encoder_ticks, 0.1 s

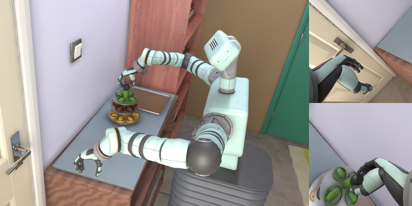R joints 67 66 -42 113 90 -98 83, 541 -212 208, -1 0 -100, 100 9 -1, 37, tips 13 14 105, 18 63 105, 4 63 105. L joints 47 117 -49 122 98 -43 45, 440 420 197, 0 0 -100, -100 3 0, 45, tips 13 -10 105, 18 -68 106, 3 -68 106. Torso joints 223. Base. Camera 94 1142 948, 18 -85 -50, -95 -27 12
2816,2794,1565,3332,3072,928,2990,37,13,14,105,18,63,105,4,63,105,2581,3380,1493,3432,3160,1557,2564,45,13,-10,105,18,-68,106,3,-68,106,223,0,0,2048

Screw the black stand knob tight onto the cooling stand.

2747,2788,1666,3263,3186,1052,2541,37,13,14,105,18,63,105,4,63,105,2582,3380,1494,3431,3164,1554,2563,46,13,-10,105,18,-69,106,3,-68,106,222,0,0,2048
